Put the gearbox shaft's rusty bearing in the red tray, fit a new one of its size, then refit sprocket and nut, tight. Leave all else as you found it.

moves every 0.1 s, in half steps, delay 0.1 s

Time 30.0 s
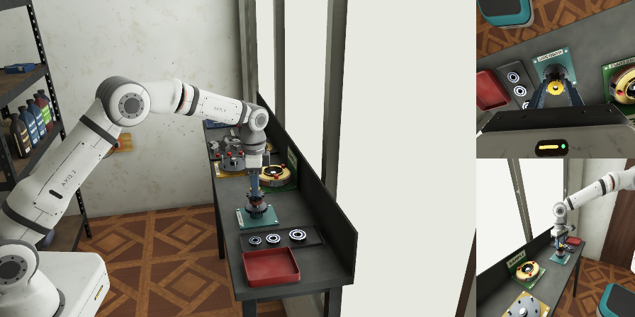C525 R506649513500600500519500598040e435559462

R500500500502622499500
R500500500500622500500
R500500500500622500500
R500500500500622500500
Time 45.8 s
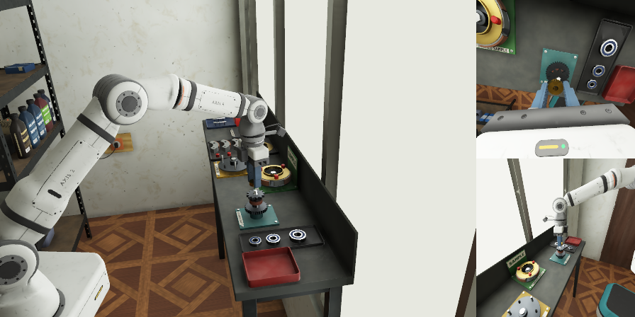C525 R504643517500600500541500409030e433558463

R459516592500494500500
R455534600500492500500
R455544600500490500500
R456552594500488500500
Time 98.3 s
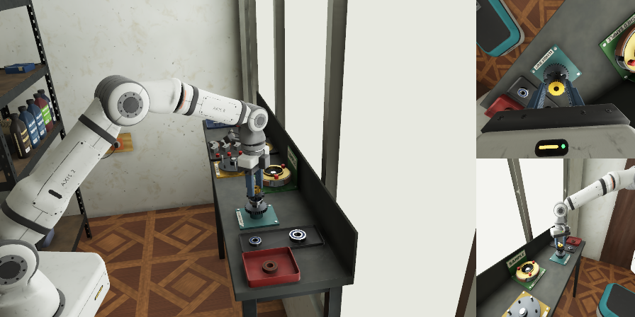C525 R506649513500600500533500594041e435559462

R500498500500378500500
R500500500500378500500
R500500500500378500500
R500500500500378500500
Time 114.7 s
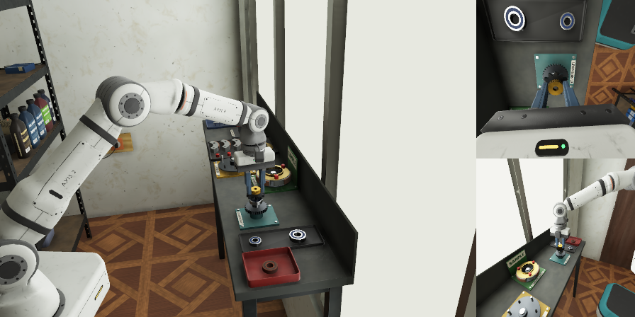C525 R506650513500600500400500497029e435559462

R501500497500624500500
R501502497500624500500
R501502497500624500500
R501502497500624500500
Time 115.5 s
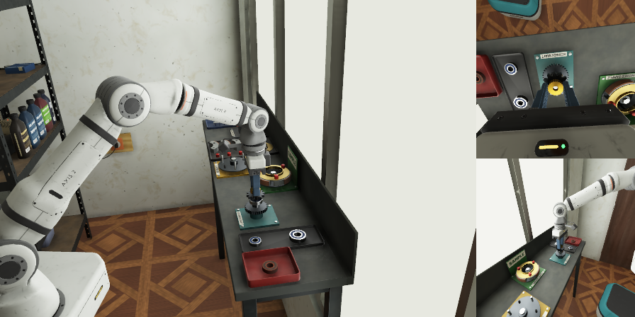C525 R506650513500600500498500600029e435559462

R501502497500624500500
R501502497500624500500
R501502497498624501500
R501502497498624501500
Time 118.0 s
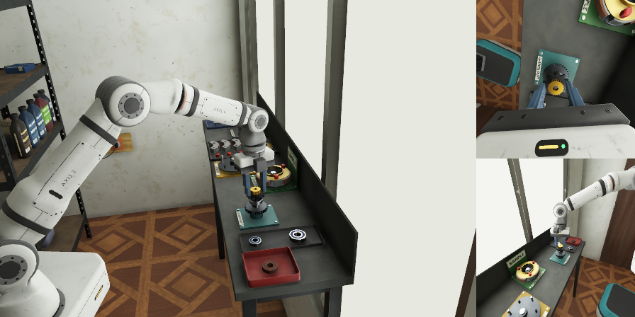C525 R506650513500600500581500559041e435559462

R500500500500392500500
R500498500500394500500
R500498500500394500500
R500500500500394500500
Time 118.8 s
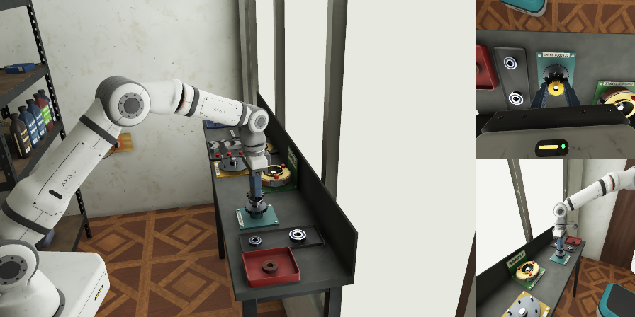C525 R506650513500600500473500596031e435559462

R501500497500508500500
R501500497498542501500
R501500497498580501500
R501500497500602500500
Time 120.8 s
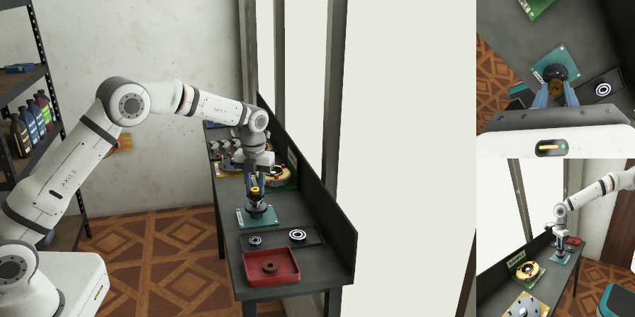C525 R506650513500600500591500459029e435559462

R503500501500510500500
hold
hold
R502500499500504500511
R502500499500496500500
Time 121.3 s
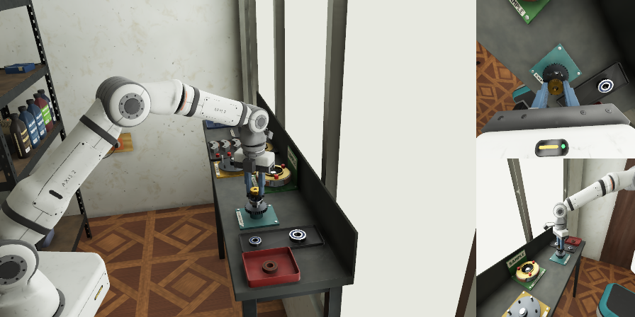C525 R506650513500600500590500456029e435560462

R502500499502456499500
R500498500502412499500
R498498501500386500500
R498500501500382500500
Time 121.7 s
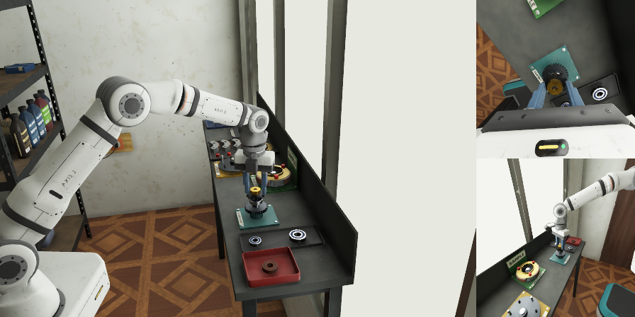C525 R506650513500600500599500483040e435559462

R498500501500380500500
R500498500500380500500
R500498500500380500500
R500500500500380500500
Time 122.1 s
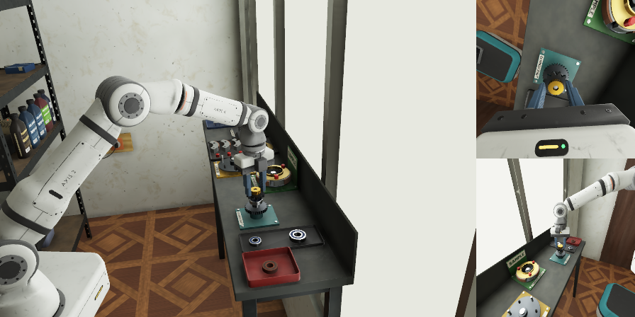C525 R506650513500600500573500569040e435559462

R500500500500380500500
R500500500500388500460
R500500500500426500500
hold
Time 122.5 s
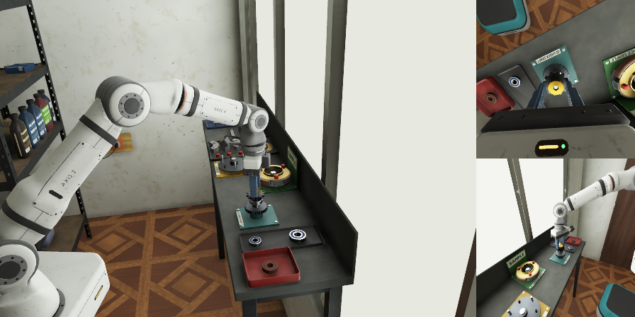C525 R506650513500600500503500600035e435559462

R499500498
R499500498500508500500
R499500498500538500500
R499500498500574500500
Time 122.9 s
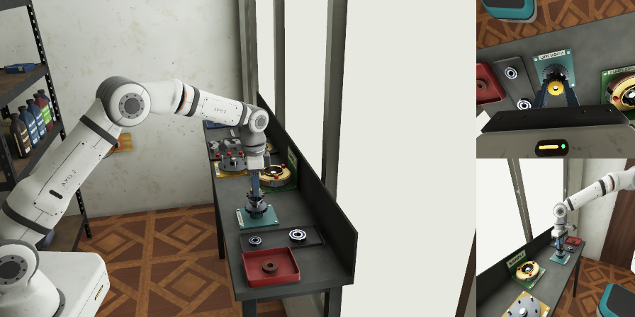C525 R506650513500600500500500600030e435559462

R501500497500596500500
R501500497500600500500
R501500497500598500500
R499500498500600500500
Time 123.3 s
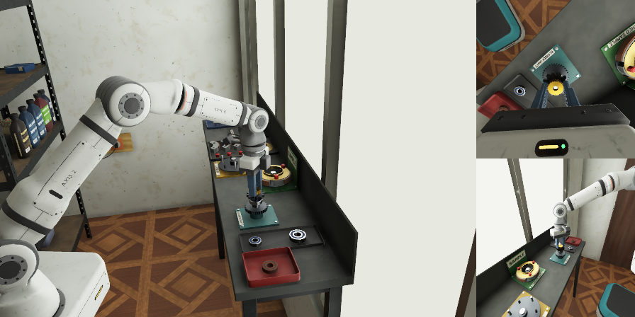C525 R506650513500600500551500586031e435559462

R499500498498600501500
R500500500500600500500
R500500500500600500500
R500500500500594500500
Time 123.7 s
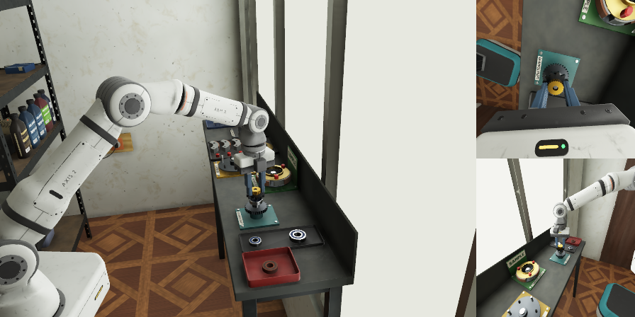C525 R506650513500600500596500527031e435559462

R500500500500562500500
R500500500500528500500
hold
hold
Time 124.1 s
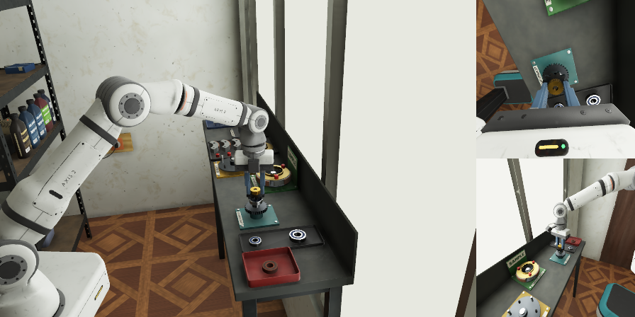C525 R506650513500600500600500492030e435559462

R500500500500516500500
R500500500500528500500
R500500500500524500500
hold
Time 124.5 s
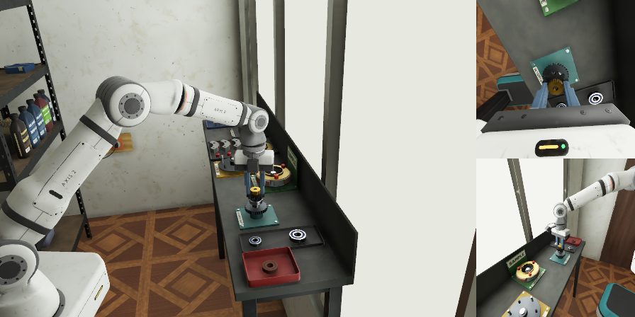C525 R506650513500600500598500482030e435559462

hold
R500500500500502500513
hold
hold
hold
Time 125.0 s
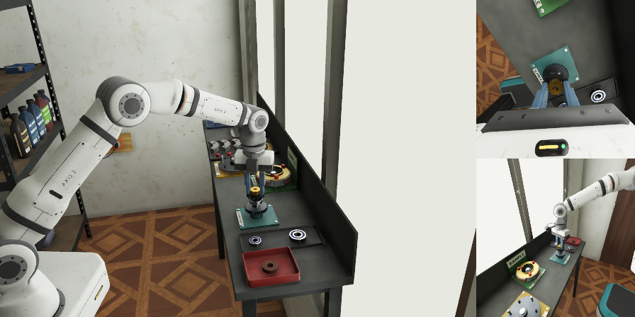C525 R506650513500600500598500480035e435559462

hold
R500498500
hold
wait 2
R500484500500500500523
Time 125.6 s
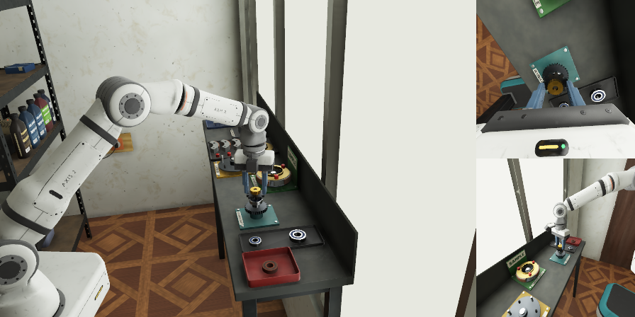C525 R506650513500600500598500479043e435559462

R497468499502500499500
R493452497512500496500
R489444498524500496500
R487444495534500493500
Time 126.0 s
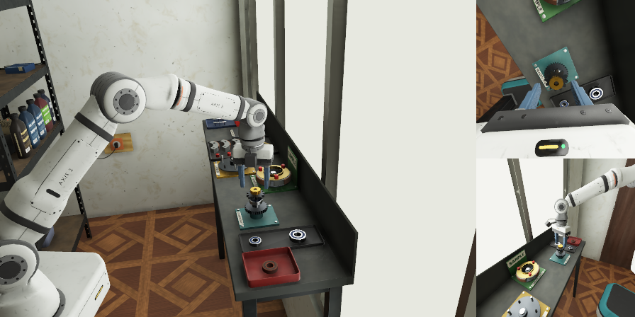C525 R505642513502600508598500479066e432554458

R482450495538500491500
R478456493539500490500
R478458493540500492500
R478462489539500493500
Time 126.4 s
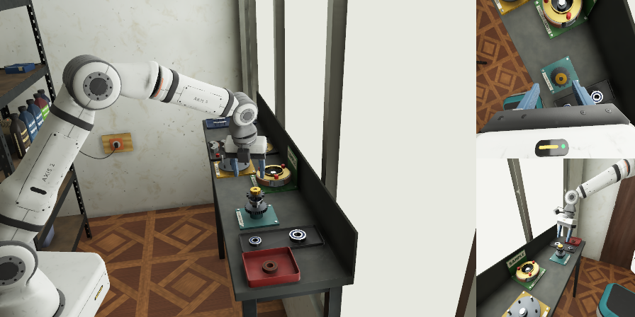C525 R501633512507594534598500479066e423543448

R475464488539500493500
R469464487538500491500
R468466486534500493500
R473474485525500495500
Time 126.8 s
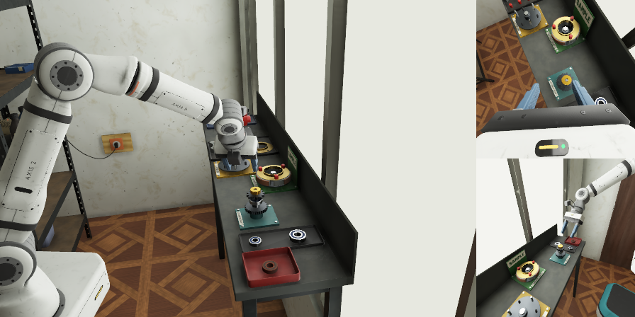C525 R496626509512582556598500479066e415535438

R482482488518500497500
R491490494509500499500
hold
R500500500
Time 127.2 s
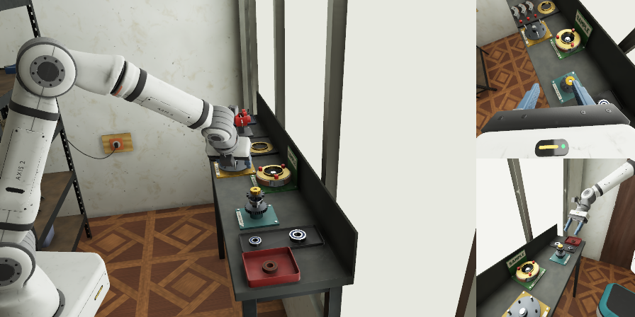C525 R493623507514577563598500479066e412534436

hold
hold
hold
hold
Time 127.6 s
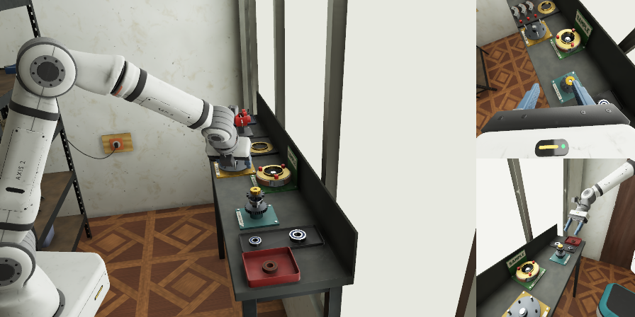C525 R493623507513577563598500479066e412534436

hold
hold
hold
hold
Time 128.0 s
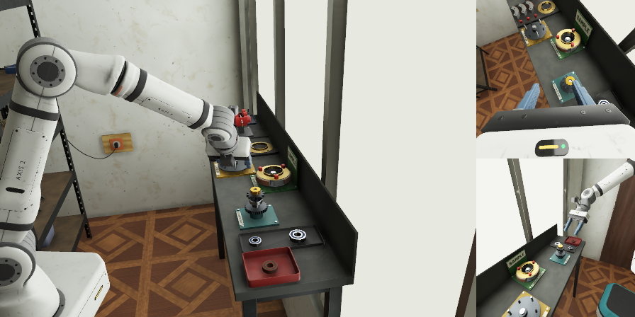C525 R493623507513577563598500479066e412534436

done
